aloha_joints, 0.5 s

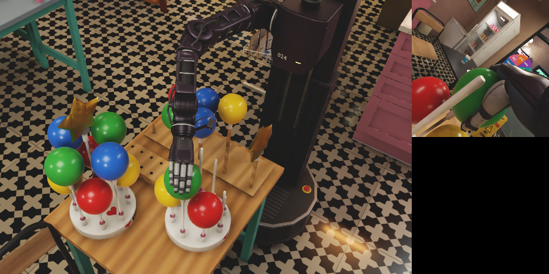R joints 97 17 -112 53 104 -18 -2, 729 -14 327, 37 16 -91, 73 56 39, 81, tips 12 -12 102, 18 98 99, 3 95 104, -11 93 101, -24 87 86. Torso joints 695. Base. Camera 1254 356 1204, -58 -35 -74, -55 83 4
[1.697, 0.291, -1.951, 0.930, 1.813, -0.322, -0.029, 1.00, 0.012, -0.012, 0.102, 0.018, 0.098, 0.099, 0.003, 0.095, 0.104, -0.011, 0.093, 0.101, -0.024, 0.087, 0.086, 0.695, 0.000, 0.000, 0.000]

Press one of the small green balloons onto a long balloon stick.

[1.739, 0.289, -1.973, 0.937, 1.858, -0.352, -0.037, 1.00, 0.013, -0.001, 0.105, 0.018, 0.089, 0.103, 0.003, 0.086, 0.106, -0.010, 0.090, 0.102, -0.024, 0.087, 0.087, 0.695, 0.000, 0.000, 0.000]
